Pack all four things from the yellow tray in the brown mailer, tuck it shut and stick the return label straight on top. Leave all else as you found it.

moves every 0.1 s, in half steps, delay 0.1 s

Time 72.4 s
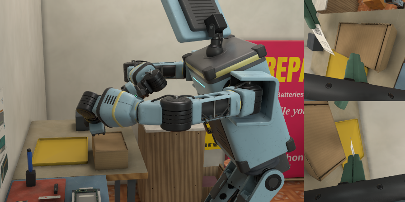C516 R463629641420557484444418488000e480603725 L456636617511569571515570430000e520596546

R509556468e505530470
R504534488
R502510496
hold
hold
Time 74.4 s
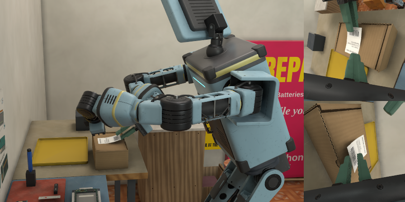C516 R470651635420558483443418488014e482617716 L456636617511569571515570430000e520596546

hold
hold
hold
R520502505 L493516528
R543504512e502504492 L486532557500498500500
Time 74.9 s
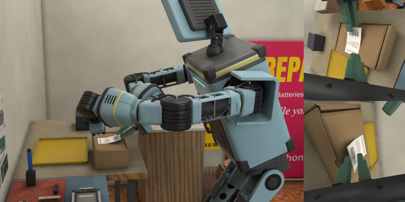C516 R470650636420558483443418489014e482617716 L455636617511569572515570430000e520596546

R551518518e504512492 L483540575
R545532518 L483542577500498502500
R527546513 L488540557
R506550506 L493536530
R490540498 L494532512
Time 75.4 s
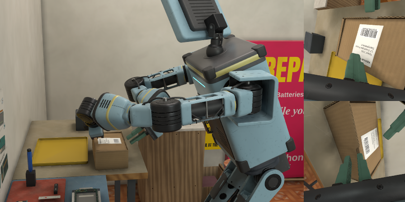C516 R481658640420558483443418489014e484621715 L452647635510569572515570430000e513601557

R484522497 L502532504
R490510498 L516520503
R496504500 L530508505e511494480
L540508508e513492475
L544508508500502498500e513496475
